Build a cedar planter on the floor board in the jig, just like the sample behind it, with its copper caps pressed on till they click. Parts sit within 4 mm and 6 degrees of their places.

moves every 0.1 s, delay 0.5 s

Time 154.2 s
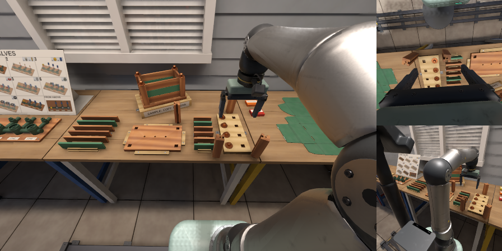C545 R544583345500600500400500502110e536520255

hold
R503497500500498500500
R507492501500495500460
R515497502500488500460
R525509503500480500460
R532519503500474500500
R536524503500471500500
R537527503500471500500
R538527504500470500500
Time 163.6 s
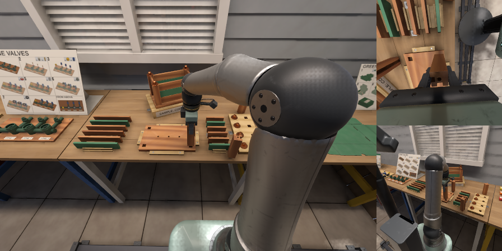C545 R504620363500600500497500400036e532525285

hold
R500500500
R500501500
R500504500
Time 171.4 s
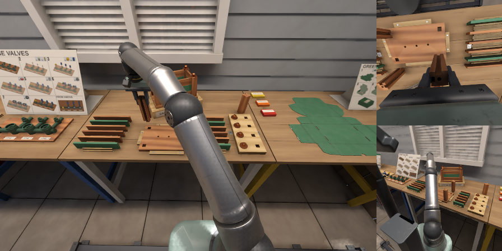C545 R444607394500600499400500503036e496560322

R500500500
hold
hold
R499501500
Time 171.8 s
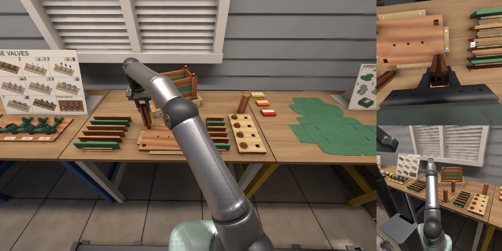C545 R442619397500600499400500503036e495564324

R499503500
R499508500
R500512500
R500509500
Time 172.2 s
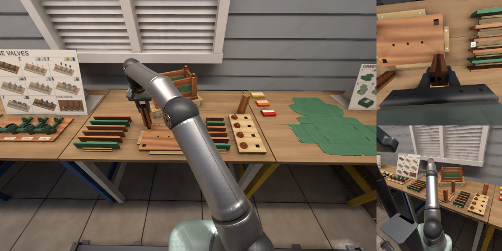C545 R442620397500600499400500503036e495564324

hold
R500500500
hold
hold
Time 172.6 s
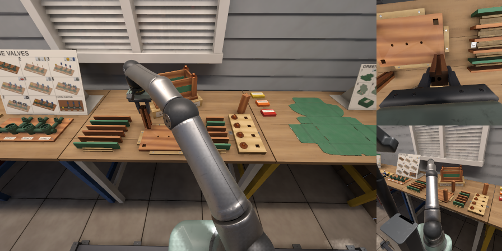C545 R442622397500600499400500503036e495564324

R500503500
R500507500
R500506500
R500503500500500500522
hold
R500501500
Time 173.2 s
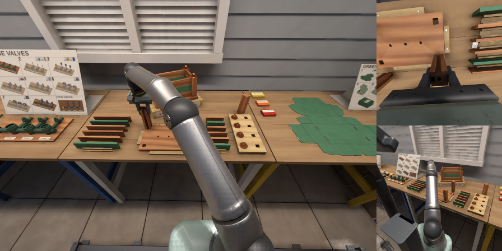C545 R442624397500600499400500503036e495564324

hold
hold
hold
R500487500
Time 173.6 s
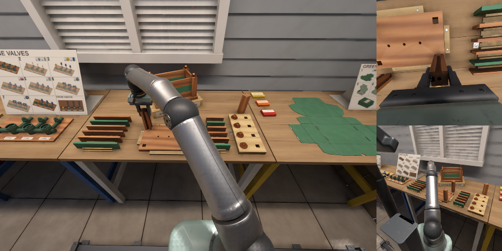C545 R442626397500600499400500503053e495564324

R501475499
R505471499
R511474501
R528479506500499500500
R545485510
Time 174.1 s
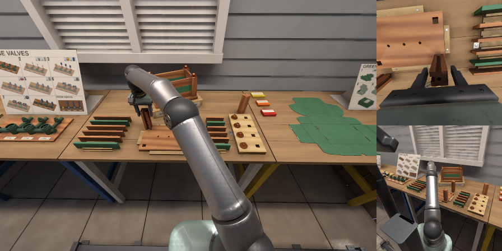C545 R442626397500600499400500503058e495564324

R557491513500498500500
R560495515500497500500
R563497516
R563497516500498500500
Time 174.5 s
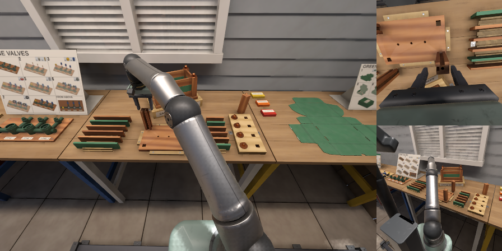C545 R446614397500600499400500502058e496562323

R562497516500498499500
R560498516500498499500
R549500513500498500500
R537503509
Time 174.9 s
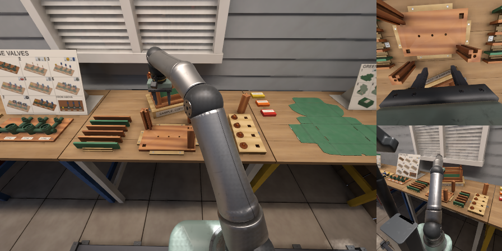C545 R474610404499600500400499499058e513552322

R519509505
R507513502
R501510500
R500505500
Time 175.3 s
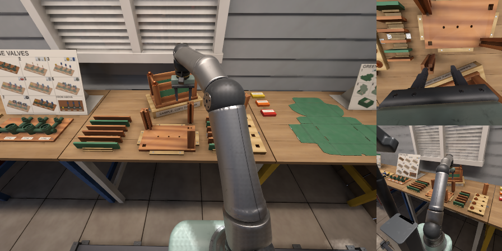C545 R497609410500600500400500496058e522550323

hold
hold
hold
R499507501
